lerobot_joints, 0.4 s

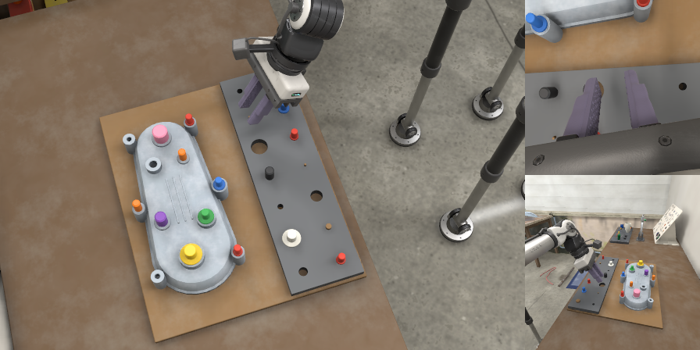R joints 55 93 -79 131 70 -86 -108, 703 78 95, 51 5 -86, 9 -100 0, 25. Torso joints 558. Base. Camera 885 649 1134, -14 -39 -91, -93 36 -1
{"j1.pos": 54.7, "j2.pos": 93.1, "j3.pos": -79.4, "j4.pos": 131.1, "j5.pos": 70.2, "j6.pos": -86.0, "j7.pos": -108.3, "grip.pos": 23, "t1.pos": 558.1, "forward.pos": 0.0, "left.pos": 0.0, "turn_left.pos": 0.0}

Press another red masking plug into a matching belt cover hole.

{"j1.pos": 52.1, "j2.pos": 93.2, "j3.pos": -79.7, "j4.pos": 142.7, "j5.pos": 69.8, "j6.pos": -90.4, "j7.pos": -97.0, "grip.pos": 23, "t1.pos": 557.8, "forward.pos": 0.1, "left.pos": 0.0, "turn_left.pos": 0.0}
